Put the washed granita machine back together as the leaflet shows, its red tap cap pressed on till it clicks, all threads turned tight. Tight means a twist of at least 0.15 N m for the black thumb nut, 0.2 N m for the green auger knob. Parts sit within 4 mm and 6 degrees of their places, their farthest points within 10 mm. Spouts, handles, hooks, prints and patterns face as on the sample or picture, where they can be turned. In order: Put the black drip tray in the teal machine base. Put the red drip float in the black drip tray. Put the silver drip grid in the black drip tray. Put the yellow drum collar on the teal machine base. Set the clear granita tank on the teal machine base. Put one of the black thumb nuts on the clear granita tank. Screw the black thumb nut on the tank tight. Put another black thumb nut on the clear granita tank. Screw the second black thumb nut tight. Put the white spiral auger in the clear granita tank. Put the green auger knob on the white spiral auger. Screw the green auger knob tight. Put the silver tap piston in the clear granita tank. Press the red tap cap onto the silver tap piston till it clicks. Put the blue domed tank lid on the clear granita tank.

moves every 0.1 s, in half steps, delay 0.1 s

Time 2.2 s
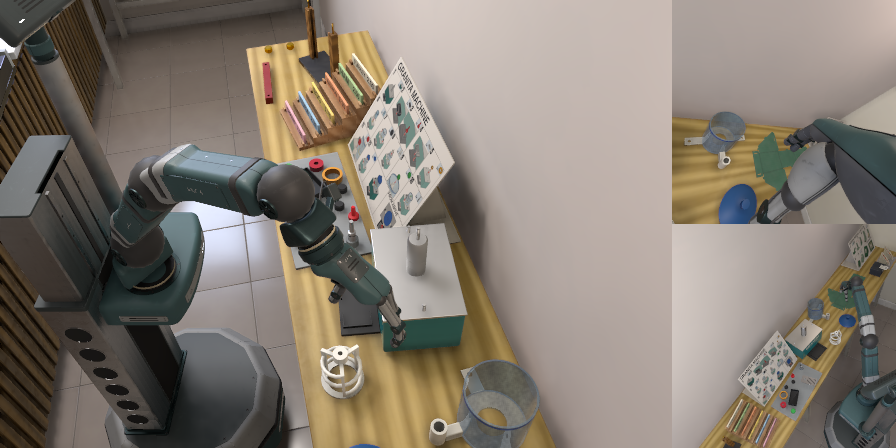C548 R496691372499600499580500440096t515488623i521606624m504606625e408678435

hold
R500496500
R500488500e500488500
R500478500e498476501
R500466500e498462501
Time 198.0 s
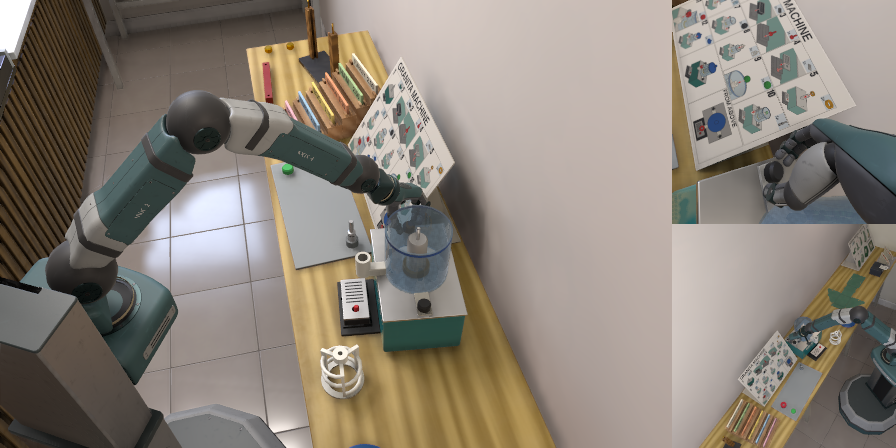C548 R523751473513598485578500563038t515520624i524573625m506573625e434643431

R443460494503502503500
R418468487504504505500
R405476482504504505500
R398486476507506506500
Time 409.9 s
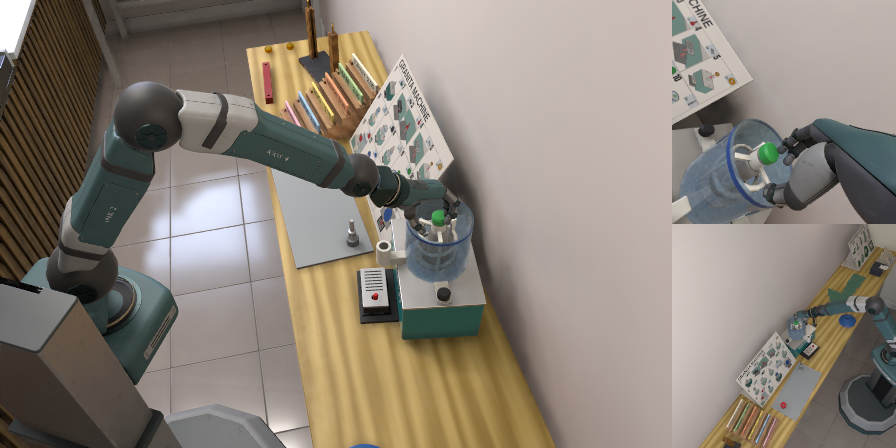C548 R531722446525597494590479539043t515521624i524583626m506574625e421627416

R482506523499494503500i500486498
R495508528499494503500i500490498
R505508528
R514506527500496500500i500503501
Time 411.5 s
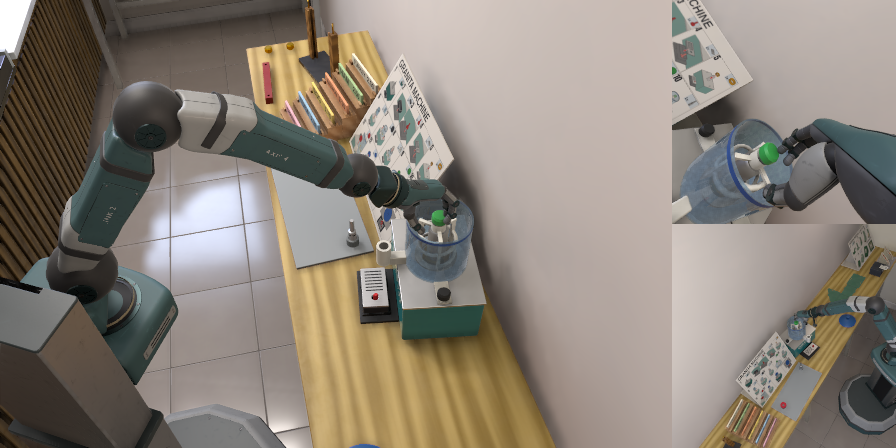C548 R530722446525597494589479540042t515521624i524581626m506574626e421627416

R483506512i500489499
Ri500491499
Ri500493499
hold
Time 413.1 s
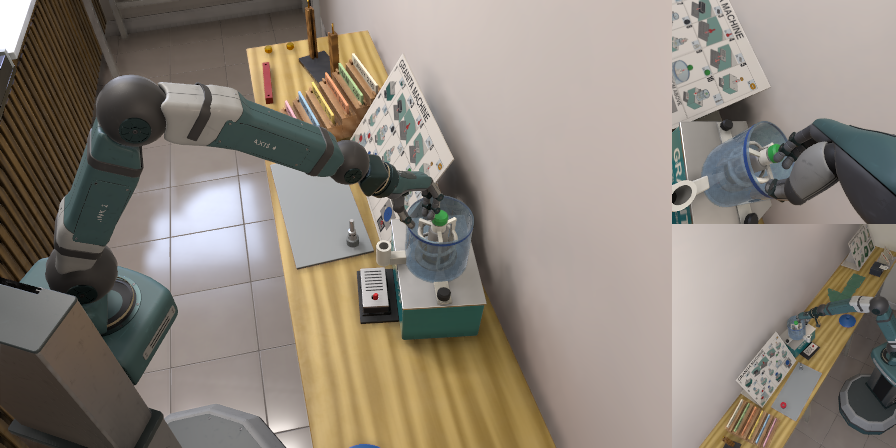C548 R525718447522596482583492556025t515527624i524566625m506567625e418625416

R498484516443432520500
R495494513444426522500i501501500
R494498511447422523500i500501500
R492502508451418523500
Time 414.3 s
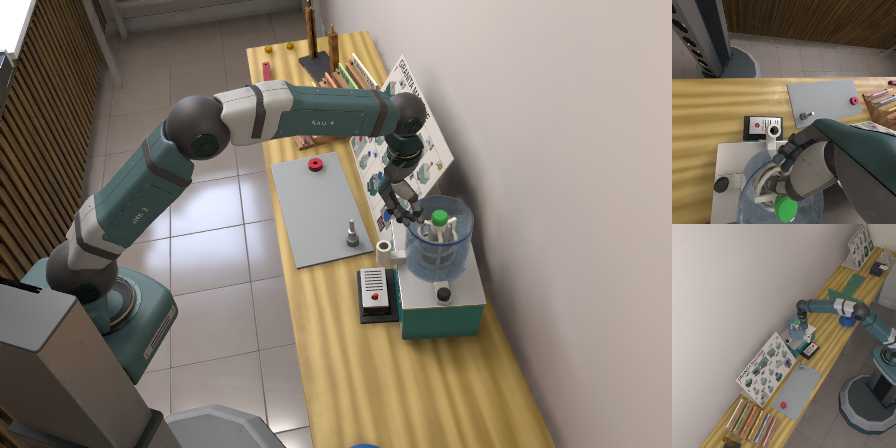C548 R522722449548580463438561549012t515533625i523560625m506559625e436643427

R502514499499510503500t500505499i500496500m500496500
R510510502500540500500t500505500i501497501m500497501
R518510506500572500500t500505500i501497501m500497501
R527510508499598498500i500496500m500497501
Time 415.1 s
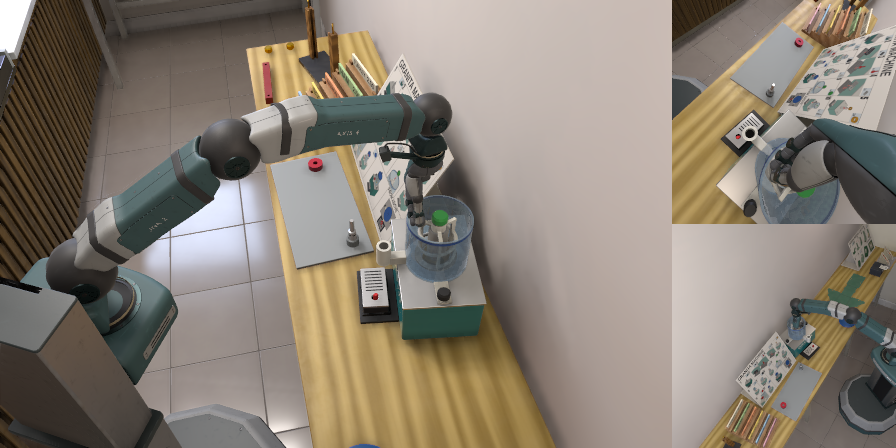C548 R525724450498580440503560580000t515542624i524552625m506552625e445656429

R522500491504616494500t501510496i499495498m500495498
R518498486504616494500t500502500i500499500m500499500
R521498478505616496500t500501500i500499500
R527504471503618501500
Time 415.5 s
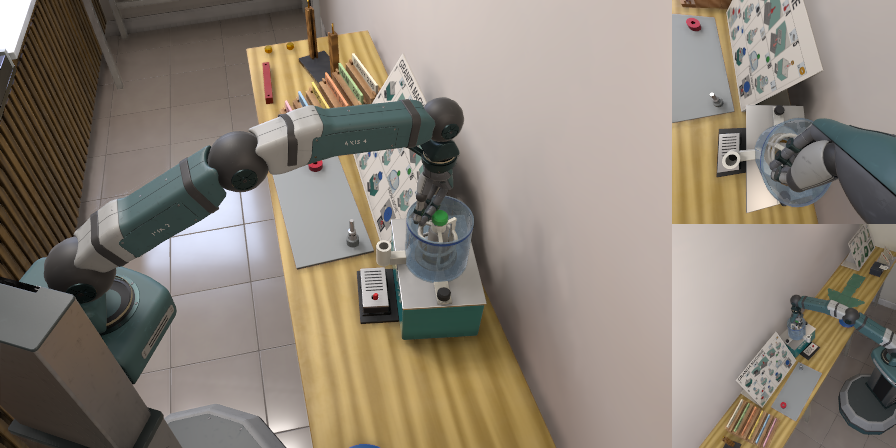C548 R526722450454582466567557547000t516541625i524551626m507547624e449661426

R523512466502620506500t500505498i499498499
R507512475501618506500t500505498m500503501
R496502480500616504500
R493500479499616503500
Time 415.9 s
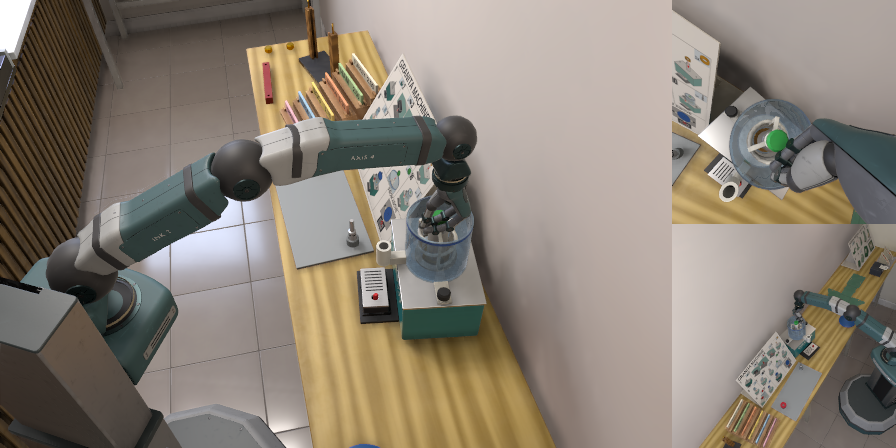C548 R529724446442580514578560482000t515542624i524551625m506550625e449658421

R491502478501616502500
R484500483500614500500
R479498485500616500500
R475502487500616500500
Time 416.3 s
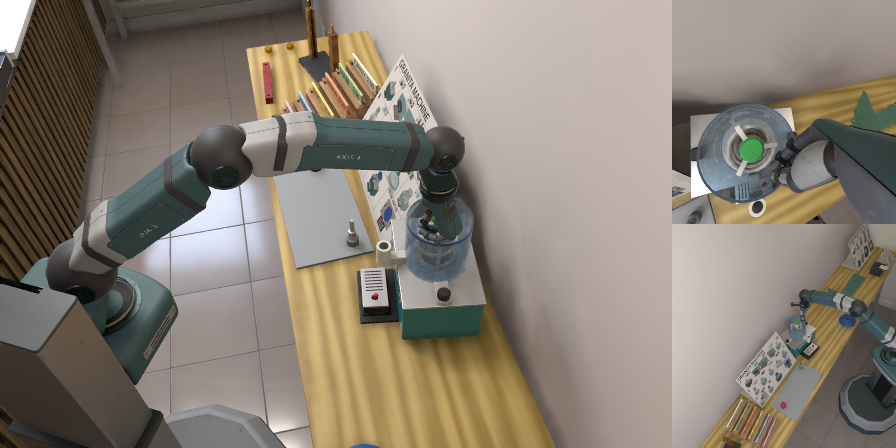C548 R528723444465580549547560435000t516542624i524551625m506549624e444650418

R475504491500616500500
R478504500500608500500
R480502504501596502500
R488502503501560502500
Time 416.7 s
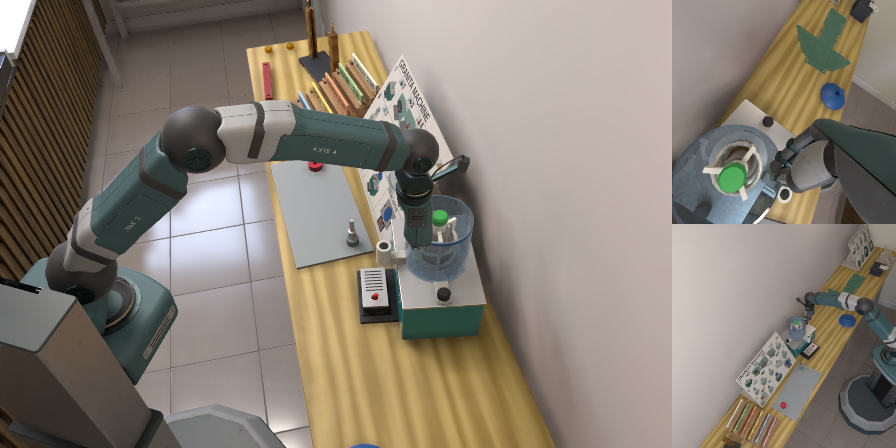C548 R525724443511580559487560421000t516542624i524551625m506549624e436640417

hold
R500502500500504500500
hold
hold
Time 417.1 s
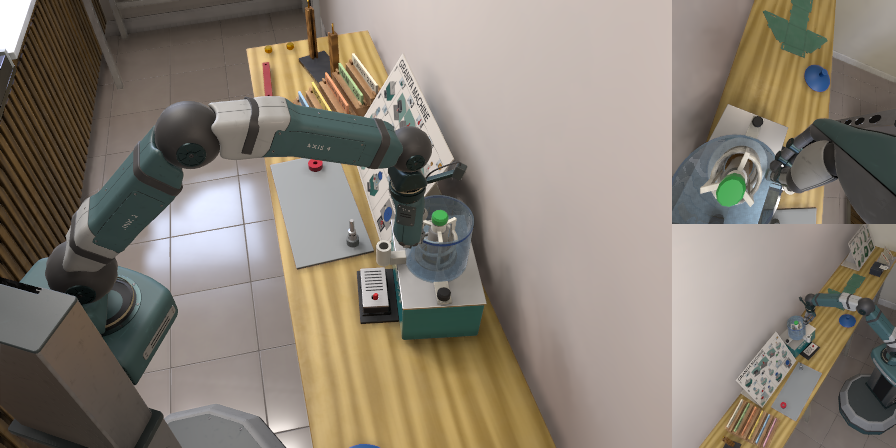C548 R524724443521580557473560425000t516542624i523551625m506549624e434638418

R500498500t500503499
R500496500t500499499i500502500m500505501
R500496500t500490500i502511501m500513501
Rt500484501i501515501m500514501
R500498500t500485501m500516501
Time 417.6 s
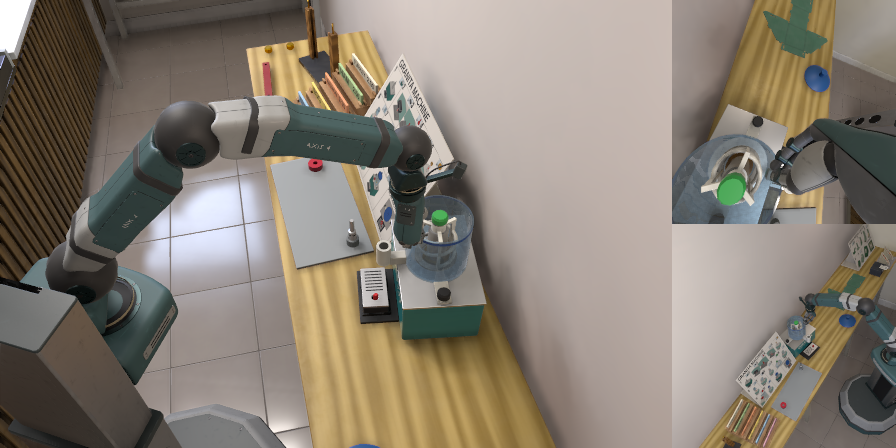C548 R524723443521580557473560425002t515538624i524553625m506555624e434638418

Ri501517500m500515501
Rt500497500i501517501m501515502
Ri500518501m501513503
Ri500517502
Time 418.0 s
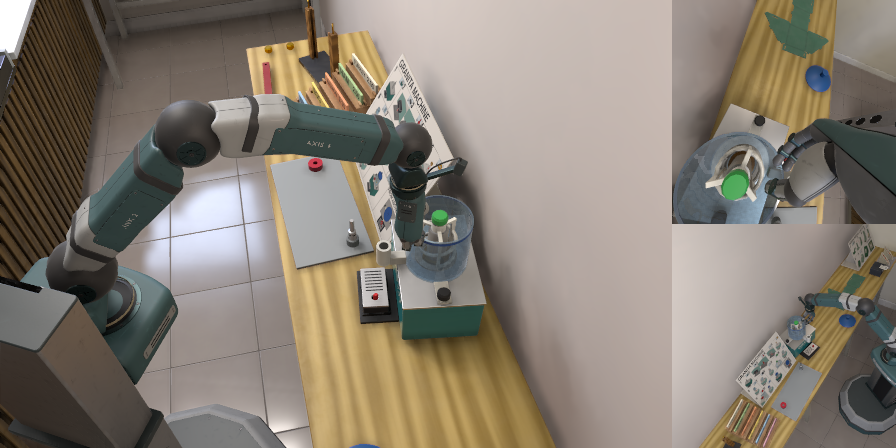C548 R524722444521580557473561425025t515526625i523561623m506570624e434638418

Ri500517503m500498501
Ri501516503m500495500
Ri501517504m500494500
Rt500502500i502510503m500495499
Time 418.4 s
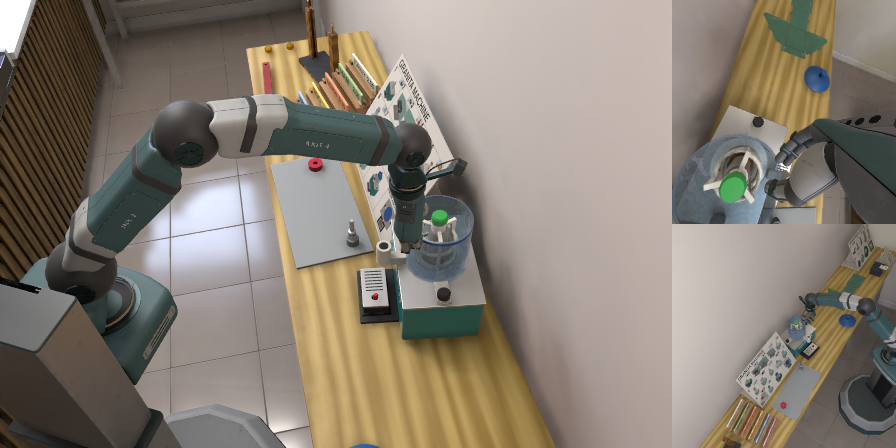C548 R524722443522579557473561425027t516526625i522565623m507570626e434638418

R500510500499496503500i502504503
R502510499499488503500t500501500m500499500
R508508499501460502500t500505499i501505502m500497499
R518504501500430500500t499500500i501504502m500499500
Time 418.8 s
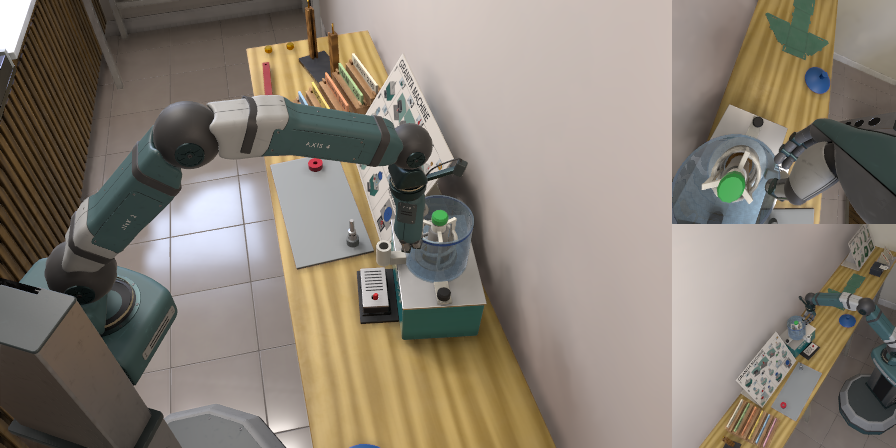C548 R524722443517580558477560423022t516527625i523562624m507567625e435639417

R525504502500404500500i501505502
R526504504500390500500i501506502
R525504509500384500500t500499500i502507502
R529504516501382497500
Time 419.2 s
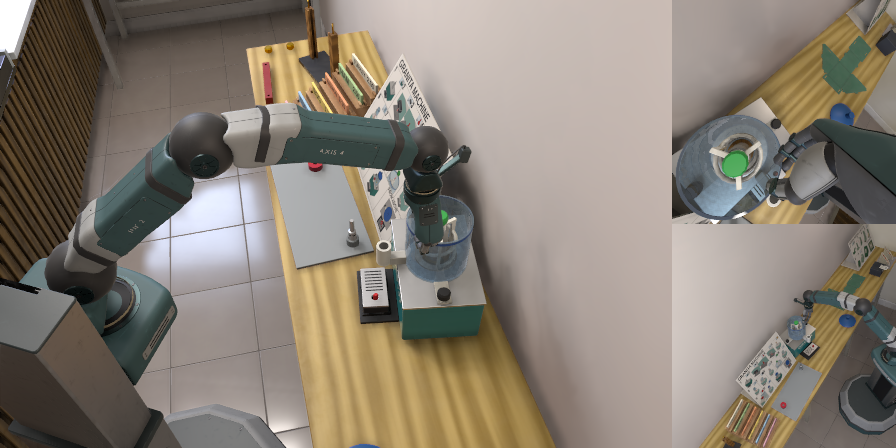C548 R525722443482580557523560424022t515528624i523563625m506565625e440644417

R529504522501382497500
R530502529502382495500i499499500m503504502
R526502535501382493500i499498499
R510510535499382494500m502507502
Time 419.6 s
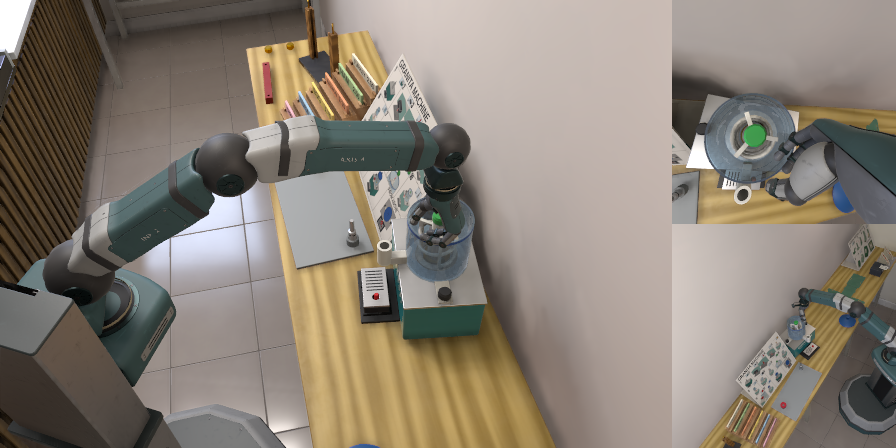C548 R527721444445580527571561465022t515528624i525568626m505561624e447655419

R498498525501382491500m500501500
R490496528499382492500i501499500
R489500540496380495500m499498499
R486508539496380500500i503507502
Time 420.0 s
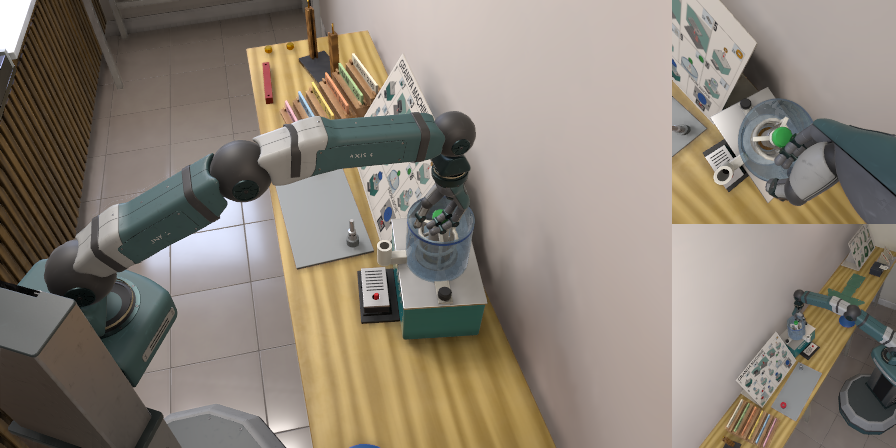C548 R528722446447582480577557529021t515528624i521559624m507567626e449660423

R481512536494380507500i503508502m502508502
R476516530493380509500i502503501m502513505
R479516511495380509500i500501500m502515506
R479504496497382503500i499499500m501507502
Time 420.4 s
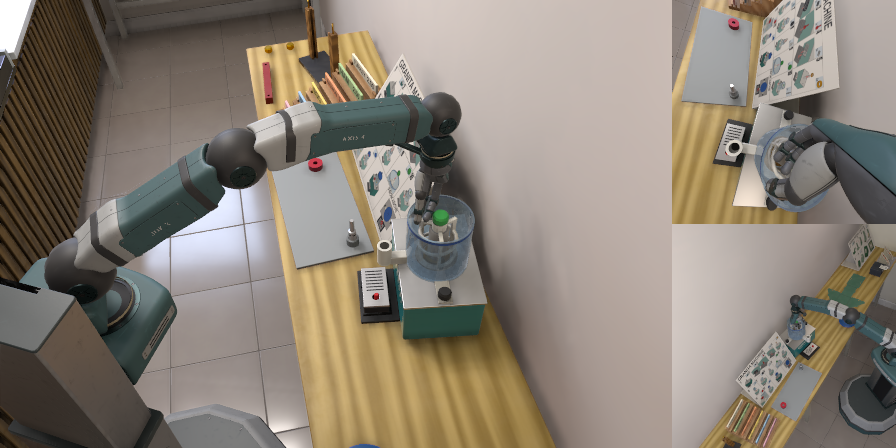C548 R526723451486580442521560577023t515528624i525567626m506564625e446658429

R475496491498384501500m500502500
R473500492498386501500t500506500i500495500m499494500
R477506488499392503500t500505500i501497500m500494499
R476510484497404503500t500505500i502497500m500496500
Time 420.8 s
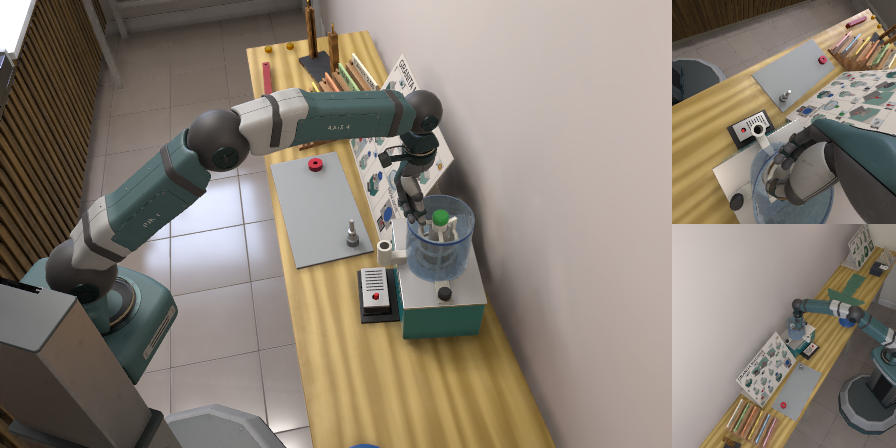C548 R525722450533580449459561568016t515530624i522561625m506561625e439647428

R479508485497442503500t500504500i502498501m501498501
R482508493498486505500t500504500i502499501m501501503
R500510504499534503500t500504500i501499501m501501503
R515510509499570503500t500505500i501497501m500499502
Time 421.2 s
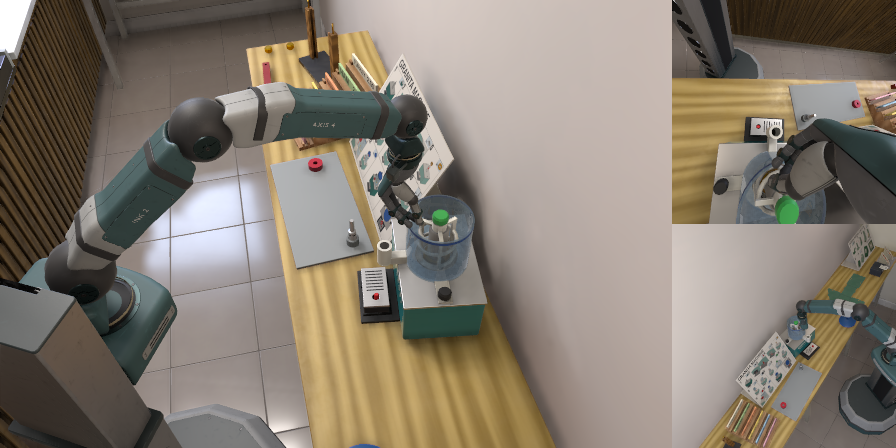C548 R522723449547580462439561551005t515534624i523555625m506552623e437644427

R521508508501596502500t500505500m500499502
R523506508500610500500t500505500i500497501
R524504505500618500500i500501501m500501500
R524502501500618500500t500505499i500499500m500498499
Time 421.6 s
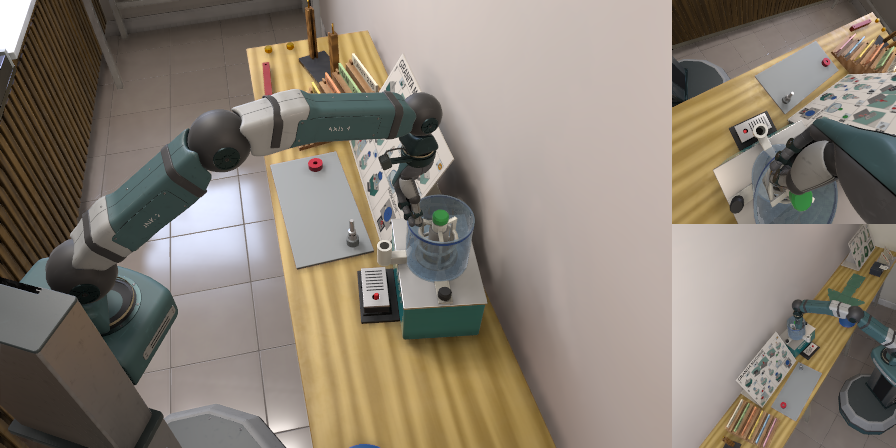C548 R524724450517580442478560577000t515539625i523550625m506551625e443652429

R524502494501618497500t501511496i499495498m500495497
R521500489504618494500t501515494i498492497m499492497
R517498484504616494500t501507498i499496499m500497499
R519498479505616496500t500502499i500499499m499498499
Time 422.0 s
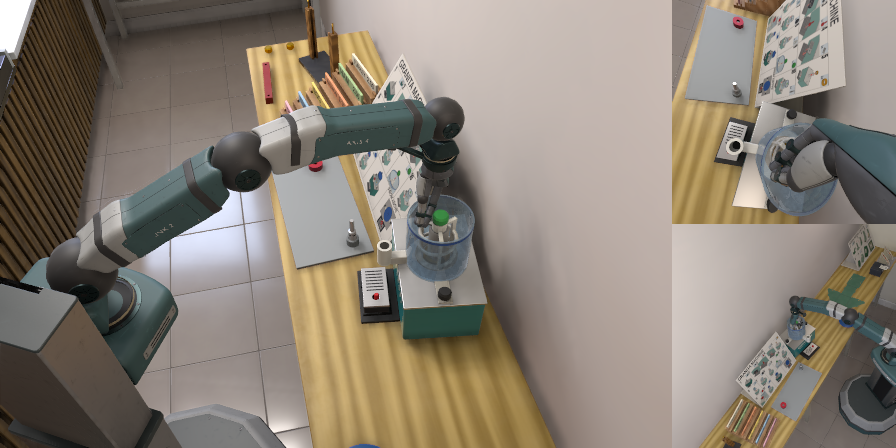C548 R526724450469580449543559568000t515543624i524550625m507550625e449662428

R525506472503618501500m499500500
R520512470502618506500t500504499m500503501
R507512475501618506500t500505498m500503501
R497502477500616504500
